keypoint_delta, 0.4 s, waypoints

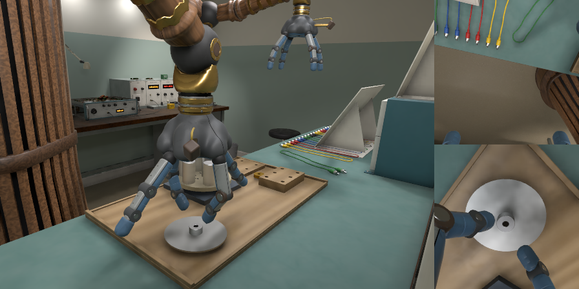R -34 258 490, 0 100 0, -72 0 69, 46, tips 0 -33 179, 146 0 157, 0 33 179, -141 0 162. L 303 -8 1147, 0 100 0, 31 0 -95, 195, tips 0 110 179, 110 0 179, 0 -110 179, -110 0 179. Camera 330, 1 26 96, 100 -3 0

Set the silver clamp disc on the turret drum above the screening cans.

R501533499491499508509499491t500507500i500500500m500492500r495500496 L500500500
